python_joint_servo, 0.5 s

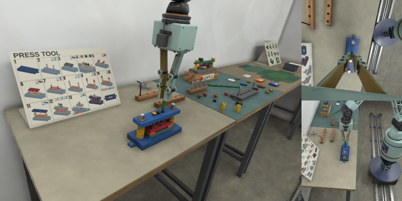R joints 1 23 116 0 42 115, 666 -12 1024, 0 0 -100, -90 44 0, 13. Torso joints 73. Base. Camera 491 623 1292, 31 -85 -42, -92 -38 10
arm.servo_j([0.020, 0.393, 2.020, 0.003, 0.731, 2.001])
arm.gripper.move(0.013)
torso.move(0.073)
base.move(0.000, 0.000, 0.000)

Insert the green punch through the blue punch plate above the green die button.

arm.servo_j([0.020, 0.409, 2.033, 0.003, 0.702, 2.001])
arm.gripper.move(0.007)
